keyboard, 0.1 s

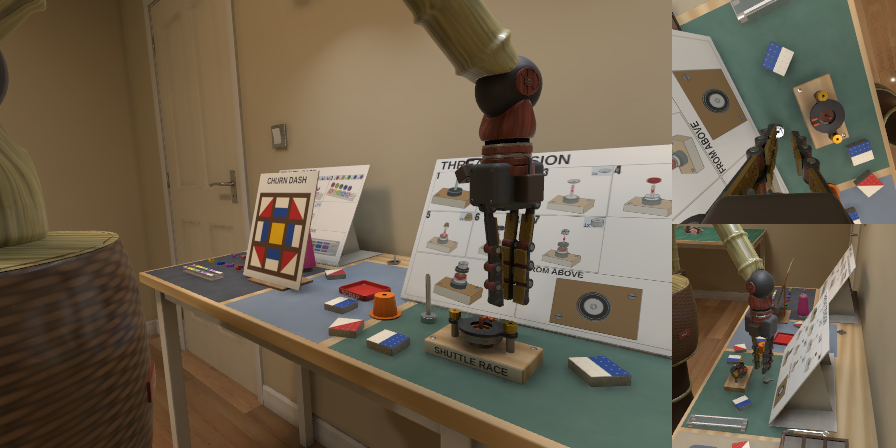R 232 179 538, -1 100 0, -90 -1 -43, 22. Base. Camera 251, -1 13 99, 100 5 0

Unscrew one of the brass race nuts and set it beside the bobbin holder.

> a2 r6 s7 e10
